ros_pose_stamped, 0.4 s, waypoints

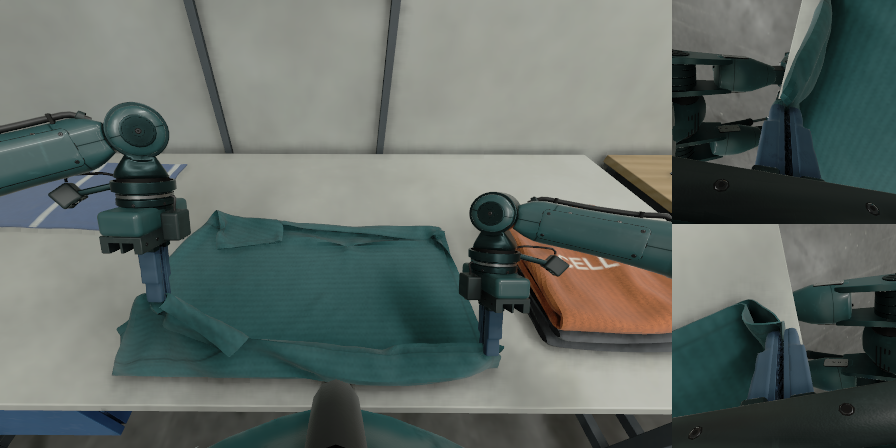R 328 -240 885, -60 0 -80, -80 0 60, 3. L 352 243 997, -46 3 -89, 89 0 -46, 2. Base. Head 0 42. Camera 113 0 1334, 74 0 -67, 0 -100 0
right_pose: {position: {x: 0.3285, y: -0.2400, z: 0.8849}, orientation: {x: 0.671, y: -0.669, z: -0.227, w: 0.224}}
right_gripper: {position: 0.0026}
left_pose: {position: {x: 0.3516, y: 0.2431, z: 0.9971}, orientation: {x: -0.690, y: -0.683, z: 0.159, w: 0.178}}
left_gripper: {position: 0.0023}
base: {forward: 0.0000, left: 0.0000, turn_left: 0.000}
head: {pan: 0.000, tilt: 0.731}

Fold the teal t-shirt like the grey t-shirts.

right_pose: {position: {x: 0.3409, y: -0.2409, z: 0.8811}, orientation: {x: 0.668, y: -0.669, z: -0.232, w: 0.228}}
right_gripper: {position: 0.0006}
left_pose: {position: {x: 0.3913, y: 0.2422, z: 0.9752}, orientation: {x: -0.688, y: -0.681, z: 0.168, w: 0.187}}
left_gripper: {position: 0.0004}
head: {pan: 0.000, tilt: 0.729}
